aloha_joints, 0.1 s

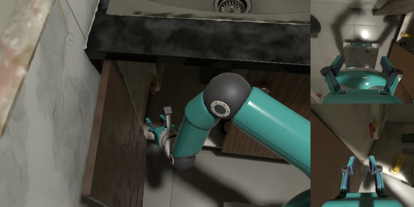R joints 20 61 107 42 -62 -5, 554 -435 451, 49 -66 -58, -87 -44 -23, 38. L joints -33 34 99 -19 60 45, 437 -5 699, 0 0 -100, 0 -100 0, 96. Torso joints 247. Camera 403 -50 1401, 15 -42 -89, -98 -15 -10
[-0.581, 0.599, 1.726, -0.338, 1.040, 0.786, 1.00, 0.357, 1.066, 1.861, 0.733, -1.085, -0.079, 0.40, 0.247]

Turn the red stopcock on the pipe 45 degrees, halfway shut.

[-0.581, 0.600, 1.725, -0.338, 1.041, 0.786, 1.00, 0.377, 1.185, 1.711, 0.785, -1.200, -0.156, 0.40, 0.247]
